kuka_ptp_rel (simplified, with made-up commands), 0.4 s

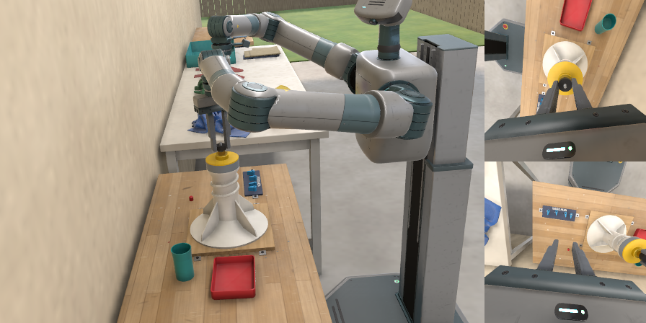R joints 115 46 -94 107 -70 98 -118, 553 -247 364, 0 0 -100, 0 100 0, 36. L joints 103 20 -87 98 103 -96 -169, 575 35 307, 0 0 -100, 93 38 0, 33. Torso joints 638. Base. Camera 496 1434 869, 1 -91 -41, -100 2 -8

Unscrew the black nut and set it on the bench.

L: PTP_REL {A1 0.80, A2 -0.03, A3 -1.10, A4 -0.14, A5 0.72, A6 0.80, A7 16.66}
L: GRIP(22.8)
